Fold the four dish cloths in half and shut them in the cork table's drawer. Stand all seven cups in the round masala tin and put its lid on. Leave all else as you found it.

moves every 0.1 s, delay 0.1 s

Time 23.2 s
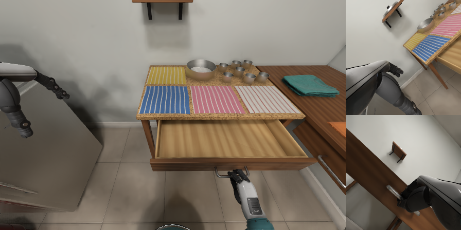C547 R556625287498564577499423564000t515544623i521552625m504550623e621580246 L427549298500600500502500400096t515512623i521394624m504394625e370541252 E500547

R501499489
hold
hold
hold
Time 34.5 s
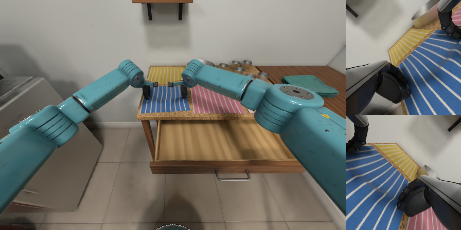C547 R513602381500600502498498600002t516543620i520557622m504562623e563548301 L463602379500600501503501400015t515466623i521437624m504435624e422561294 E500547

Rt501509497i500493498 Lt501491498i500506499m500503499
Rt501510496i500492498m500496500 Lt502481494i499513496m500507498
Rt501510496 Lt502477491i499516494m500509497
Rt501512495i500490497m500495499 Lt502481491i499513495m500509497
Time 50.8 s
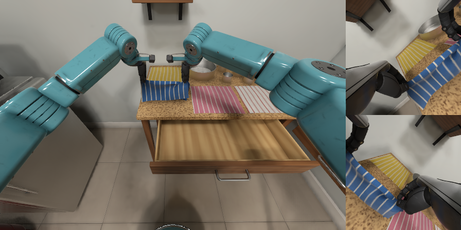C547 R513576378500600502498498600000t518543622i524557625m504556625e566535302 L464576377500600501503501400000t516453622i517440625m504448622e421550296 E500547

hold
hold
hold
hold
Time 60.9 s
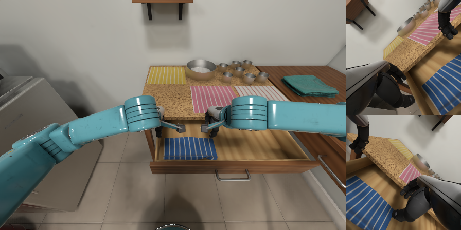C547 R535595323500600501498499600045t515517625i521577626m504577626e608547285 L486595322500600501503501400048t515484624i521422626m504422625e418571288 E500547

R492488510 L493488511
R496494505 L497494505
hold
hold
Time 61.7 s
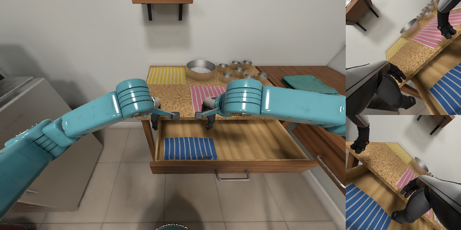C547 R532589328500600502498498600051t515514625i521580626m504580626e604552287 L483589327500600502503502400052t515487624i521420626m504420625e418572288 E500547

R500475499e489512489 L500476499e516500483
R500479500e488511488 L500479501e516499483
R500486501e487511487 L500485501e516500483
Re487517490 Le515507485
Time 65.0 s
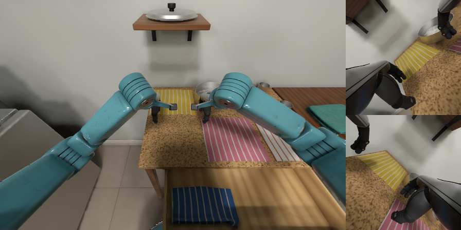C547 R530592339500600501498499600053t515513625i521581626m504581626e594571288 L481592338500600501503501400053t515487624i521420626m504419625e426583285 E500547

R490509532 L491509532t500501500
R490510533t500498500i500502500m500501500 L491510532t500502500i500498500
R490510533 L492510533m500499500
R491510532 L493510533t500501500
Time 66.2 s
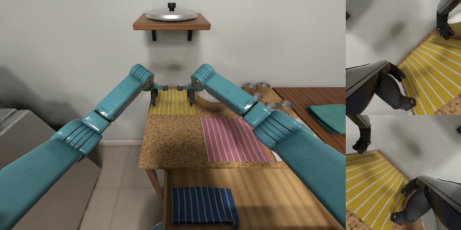C547 R522606380500600501498499600058t515510625i521584626m504583626e569565298 L473606379500600501503501400058t515490624i521417626m504417625e435572293 E500547

R500509520 L501509519
R500509514 L500509514
R500509509 L500509510
R500509507 L500509507
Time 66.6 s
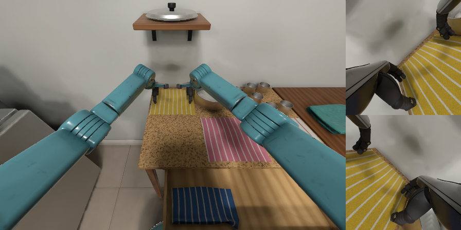C547 R521610388500600501498499600058t515510625i521584626m504583626e559562300 L473610387500600501503501400058t515490624i521417626m504417625e443566296 E500547

R500509505 L500508505
R500507504 L500507504
R500506503 L500506503
R500505502 L501506501
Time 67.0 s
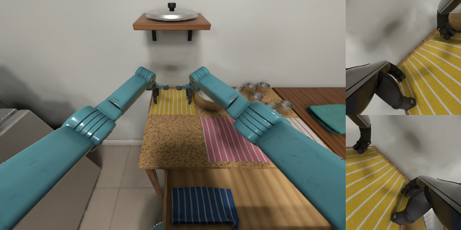C547 R521613391500600501498499600058t515510625i521584626m504583626e554560300 L473613390500600501503501400058t515490624i521417626m504417625e446564297 E500547

R499504501 L501504501e500496501
R500503500 L500504500e499495502
R500503500 L499503501e499497501
R500504500 L500503500e500499500
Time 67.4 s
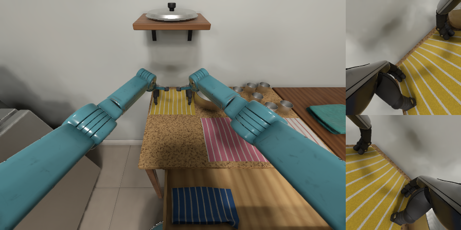C547 R521615391500600502498498600058t515510625i521584626m504583626e552560300 L473615390500600502503502400058t515490624i521417626m504417625e447562297 E500547

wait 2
Rm500501500
hold
Rt501502500i500498500m500499500 Lt500499500i500502500m500502500
Rt501505500i500497500m500498500 Lt500495500i500503500
Rt501511499i499493499m500496499 Lt500490500i500506500m500503500
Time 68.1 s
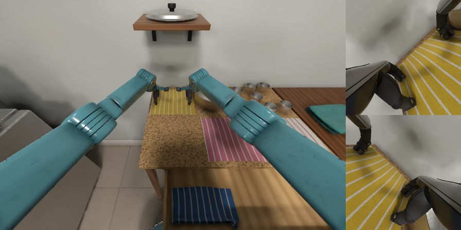C547 R521615391500600501498499600058t515510625i521583626m504583626e552560300 L473615390500600502503502400058t515489624i521417626m504417625e447561298 E500547

Rt501517498i499491499m500494499 Lt501486499i500507499m500504499
R500504501t501515498 Lt501488499
Rt500498500i500504500m500502500 Lt501492500m500503500
Rt500496501i501505501m500502501 Lt500496499
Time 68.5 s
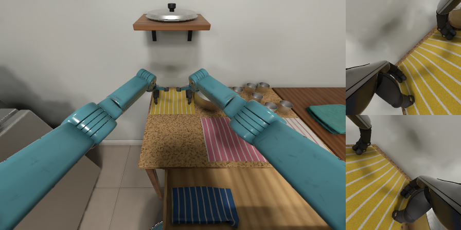C546 R521615391500600501498499600043t515517624i521575625m504578625e551560300 L473615390500600501503501400045t515482624i521424625m504421624e447562298 E500547

Rt500495501 Lt500499500i500498501m500500501
Rt501495500 Lt500503500i500496500m500499500
Rt501495500 Lt500504500i500496500
Lt500504500m500498500
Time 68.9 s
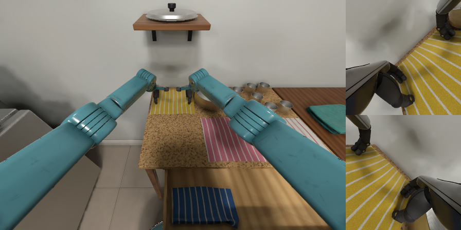C547 R521615391500600502498498600048t515516624i521580626m504579625e551560300 L473615390500600501503501400046t515483624i521422625m504422625e447561298 E500547

Rt501495501 Lt500505500
Rt500498501i500499500m500499500 Lt500501501
Rt500504500i500497499m500498499
Rt501508499i499494499m500497499 Lt500496500i500503500m500501500
Rt500499500i500499500m500499500 Lt500492499i500506500m500503500
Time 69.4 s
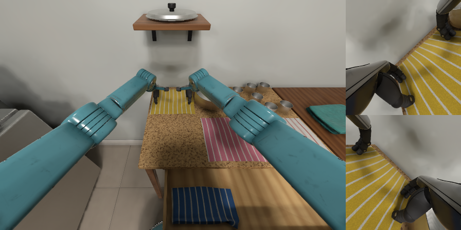C547 R521615392500600502498498600047t515516624i521579626m504578625e551560300 L473615391500600502503502400048t515483624i521421625m504420625e447561298 E500547

Lt500502500i500501500m500502500
hold
Ri500501500 Lt500504500
hold
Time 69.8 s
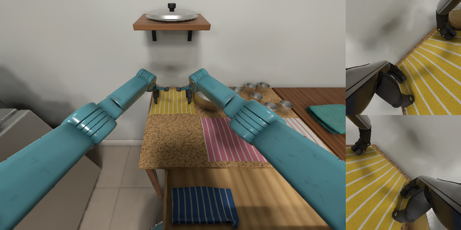C547 R521615391500600501498499600046t515516624i521577625m504577625e551560300 L473615390500600502503502400045t515482624i521423625m504422625e447561298 E500547

Rt501501500i500499500m500499500 Lt500501500i500502500m500502500
Rt501504500i500496500 Lt500495500i500503500m500501500
Rt501509499i500493499m500497499 Lt501490499i500506500m500503500
Rt501513498i500492499m500496499 Lt501485498i500508499m500504499
Rt501511498 Lt501488498
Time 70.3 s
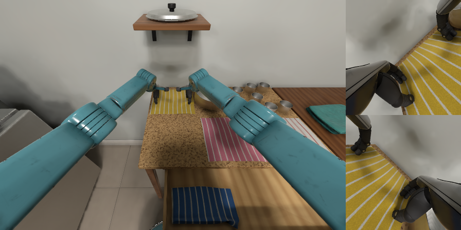C546 R521615391500600501498499600041t515518624i521572625m504575625e551560300 L473615390500600501503501400040t515480624i521426625m504424625e447561298 E500547

Rt500499501i500505501m500501501 L500503501t500494499i500503500m500503500
Rt500498501i500505501m500501501 Lt500499500
Rt500497501 Lt500503501i500498501m500501501
Lt499507502i500496501m500499501
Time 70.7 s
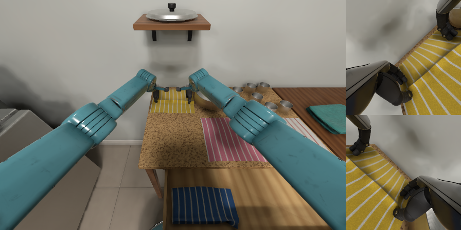C547 R521615391500600501498499600038t515521624i521574626m504575625e551560300 L473615390500600502503502400029t516473623i521431625m504427625e447562298 E500547

Rt500500501i500498500m500498500 Li500497501m500501501
Rt500504500i500496500
Rt501509499i500493499m500497500 Lt499507501i500499500
Rt500501500i500499500m500499500 Lt499507501
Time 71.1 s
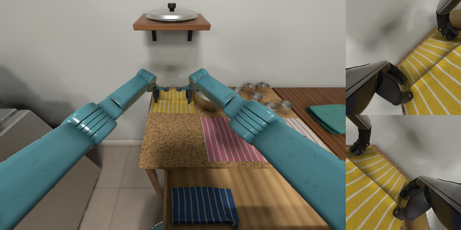C547 R521615391500600501498499600036t515521625i521571626m504573625e551560300 L473615391500600502503502400032t515475624i521428626m504428626e447562298 E500547

Ri499500500m500498500 Lt499505501i500502500m500502500
Rt500504500i500499500m500499500 Lt500505501m500503500
Rt501508498i500495499m500498499
Rt501510498i500494499m500498499
Rt501512498i500494499m500497499 Lt500502500i500501499
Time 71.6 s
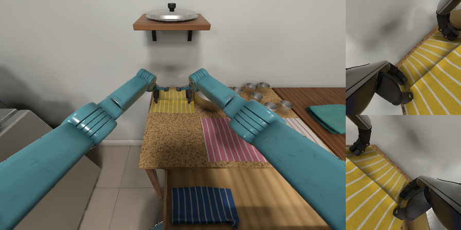C547 R521615391500600501498499600031t515522624i521567625m504570625e551560300 L473615391500600502503502400032t515476624i521430626m504429626e447561298 E500547

Rt501516496i500493498m500496499 Lt500496499i500504499m500503499
Rt500498501i500504501m500500501 Lt501492499i500506499m500504499
Rt500496501m500500501 Lt501488497i500508498m500505498
Rt500493502
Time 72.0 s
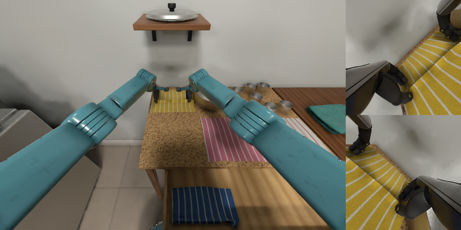C547 R521615391500600501498499600018t515531623i521562624m504568624e551560300 L474615390500600502503502400028t515475624i521433625m504431625e447562298 E500547

Rt500493502 Lt501492498i500503499
Rt500492502m500501501 Lt500499500i500499501m500501500
Rt500492502 Lt499504502i500497502m500500501
Rt500498501i500499500m500499500 Lt500500501i500500501m500501501
Rt500504499i500496499m500498499 Lt500498500i500501500m500502500
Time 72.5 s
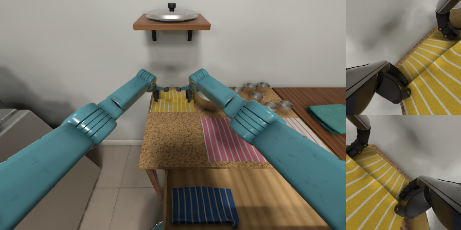C547 R521615392500600502498498600024t515529624i521568625m504568625e551560300 L473616390500600502503502400015t516466622i521438624m504434624e447562298 E500547

Rt500507498i500494499m500497499 Lt500499500
Ri500496499 Lt500501500m500502500
Rt500497501i500502501m500500501 Lt500503501i500499501
Ri500502501m500499501 Lt500502501i500500501
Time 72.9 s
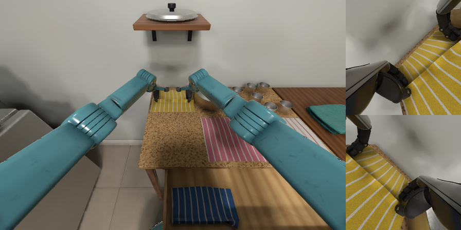C547 R521615391500600502498498600018t515531623i521563624m504566625e551560300 L473615391500600502503502400014t516466623i521439624m504434624e447562298 E500547

Rt500501500i500499500 Lt500500501m500502500
Rt501508498i500494498m500497499
Rt501511497i500492498 Lt500501500m500502500
Rt501512497m500496498 Lt500499500i500501500m500503500
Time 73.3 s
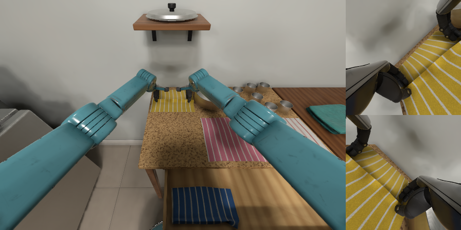C547 R521615391500600502498498600018t515531624i521563624m504565625e551560300 L473615391500600502503502400014t516466624i521439625m504435625e447562298 E500547

Rt501515495i500492498m500495498 Li500502500
Rt501509497 Lt500497499i500502499
Rt501509497i499494498m500495499 Lt500495499i500504499m500504499
Rt501511496i499492497m501494499 Lt501490497i500507498m500506499
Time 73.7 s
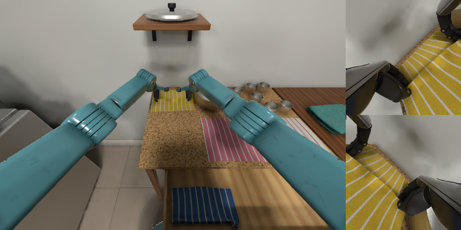C547 R521616391500600502498498600002t516542621i521556623m504562623e551560300 L473615391500600502503502400013t516465624i521440625m504436625e447562298 E500547

Rt502515494i499489496m501493498 Lt501485495i499509497m500508498
Rt502518492i500486495m501492498 Lt502478490i499514494m500510496
Lt502481491m500510496
Rt502521490i499483493m500495498 Lt503478489i499515493m501510496
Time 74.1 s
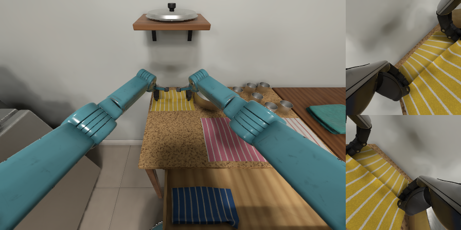C547 R521616391500600502498498600000t516544621i521556624m505556623e552560300 L474615391500600502503502400001t516459622i521444624m504441624e447562298 E500547

Rm500494498 L499503500t503477489i499516493
Rt502522489i498482492 Li499517493m501509497
Rt503522489m500494498 Lt503476488m500509496
Rt503523489i498481492 Li501518492m500510496
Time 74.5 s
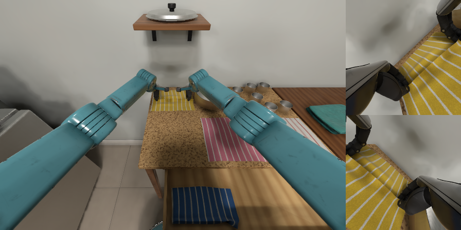C547 R521615391500600502498498600000t516544621i521556624m505555623e552560300 L474615390500600502503502400000t516458622i519444624m505442624e447562298 E500547

Rm500493497 Lt504475488
Rt503523488i497481492 Li501519492
Rt503524488m500493497 Lt503475488m500510496
Ri499480491m500493497 Lt503474487i495515493
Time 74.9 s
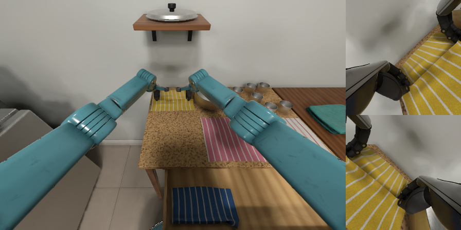C547 R521615391500600502498498600000t515545621i521556625m505554623e552560300 L474615390500600502503502400000t516458622i525448623m504443624e447562298 E500547

Lm501511495
Rm501492497
Rt505525487i500479490 Li495516492
Li496516492
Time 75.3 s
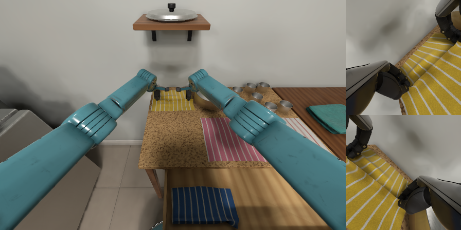C547 R521615391500600502498498600000t515545622i520556625m504554624e551560300 L474615390501600502503502400000t515455621i523448624m504444625e447562298 E500547

Rm500492496
hold
Rm500492496
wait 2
R500501500 L497502500
R499498500 L498500500
R499495500 L499497500t504476488
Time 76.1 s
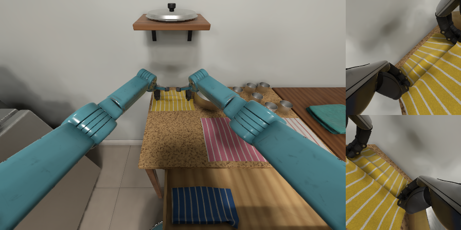C547 R521615391500600502498498600000t516545622i522556625m504553624e552560300 L474615390501600502503502400000t515455621i523448624m505444625e447562298 E500547

R500492500 L499494499
R500491499 L500491499
R500490499 L500490499i496517492m500512495
R500490499 L500489499t504476487
